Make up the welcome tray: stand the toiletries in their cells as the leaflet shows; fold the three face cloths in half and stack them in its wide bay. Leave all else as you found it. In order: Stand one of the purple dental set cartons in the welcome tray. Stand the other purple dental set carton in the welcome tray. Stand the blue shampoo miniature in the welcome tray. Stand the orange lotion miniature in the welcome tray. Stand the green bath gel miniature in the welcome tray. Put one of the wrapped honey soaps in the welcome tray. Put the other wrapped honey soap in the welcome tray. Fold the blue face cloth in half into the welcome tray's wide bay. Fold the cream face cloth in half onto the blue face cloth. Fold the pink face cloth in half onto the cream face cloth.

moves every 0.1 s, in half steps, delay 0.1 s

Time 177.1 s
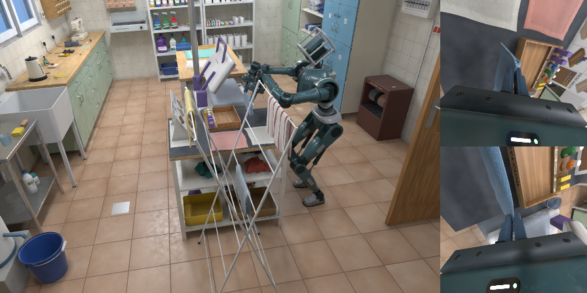C532 R539736836464593495408464486006e584717902 L547738789463593494408463486004e598710727

R472500496499500506500 L471500494498500507500
R464500494499500508500 L464498494499500508500
R452498493498500511500 L455498493498500511500
R447498492499500513500 L449498490498500514500
R446500490498500514500 L446498490498500514500
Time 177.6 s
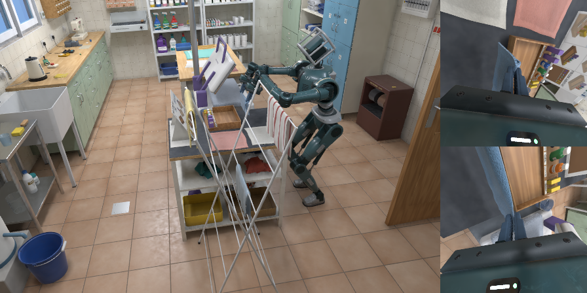C532 R530736834458591494410458487006e583717900 L538738787457590493411457487004e598710728

R443500490498500514500 L443498490498500514500e496494508
R444500491499498513495 L444498491499500513500e495494511
R444498491499498513500 L444498491499500513500e497494510
R446498490498500514500 L446500490498500514500
R446500490498500514500 L446498490498498514500
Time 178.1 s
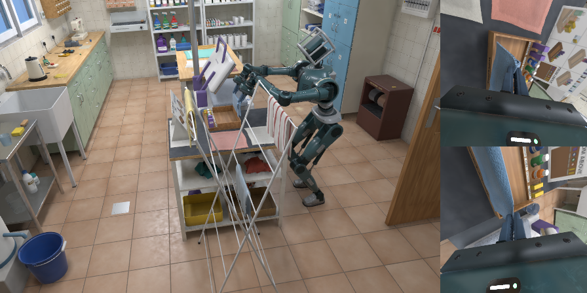C532 R516736832448585492416448487004e581717895 L524738784448585492416447487004e597708730

R444502491498500514500 L446500490498498514500
R445502493497500512500 L447502492498500514500
R447504492498500511500 L449506490498500511500
R447506492498500511500 L447506492498500511500
R446508490498500511500 L447508492498500511500
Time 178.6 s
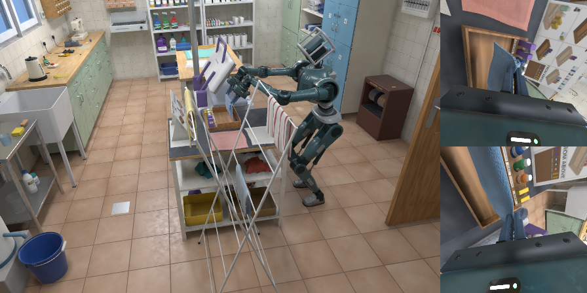C532 R501737829440579491422439488004e579717890 L510738782439579490422438488004e596709735

R445510493498500511500 L447510492498500511500
R447512492498500511500 L449510490500500510500
R450512492498500511500 L449510490500500510500
R454510491500500510500 L452510493499500508500
R461508494500500507500 L461508494499500508500
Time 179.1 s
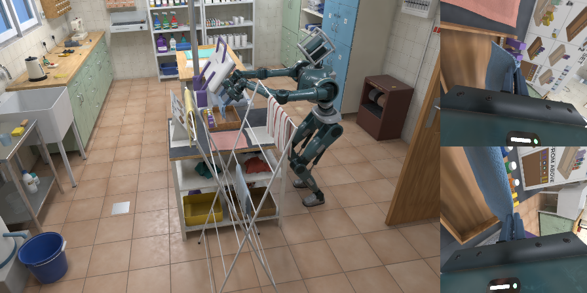C532 R487739827433574489427432489004e577718883 L496741780433573490428432488004e595710742

R470506497499500506500 L470504497498500507500
R479504498499500506500 L479502495499500506500
R487502499 L489500498
hold
L500500500
